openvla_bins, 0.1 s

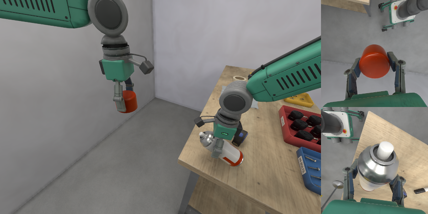R 204 147 451, 0 80 59, 32 -56 76, 67. L -108 -18 379, -1 81 59, -15 58 -80, 63. Base. Camera 1367, 0 -81 -59

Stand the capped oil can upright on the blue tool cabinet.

128 124 126 133 120 138 99 147 130 127 128 128 128 132 128 128 128
